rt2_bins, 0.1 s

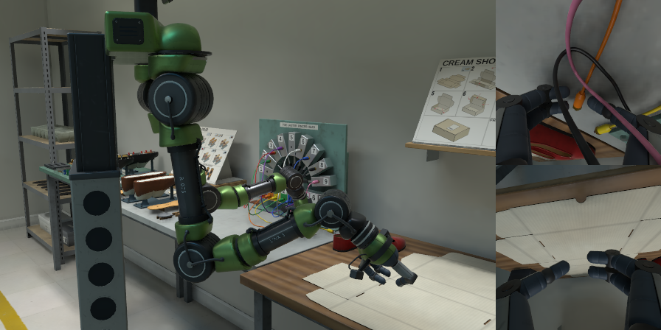R 516 -440 124, 55 20 -81, -35 94 0, 23, tips 0 -20 130, 12 20 130, -12 20 130. L 639 260 6, 14 -29 -95, 60 79 -15, 23, tips 0 21 129, 12 -19 130, -12 -19 130. Base. Camera -95 -1270 564, 30 94 -17, 95 -31 -1

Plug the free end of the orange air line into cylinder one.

0 128 128 128 128 128 128 209 128 128 128 128 128 128 128 128 128 128 128 127 128 128 128 210 128 128 128 128 128 128 128 128 128 128 128 128
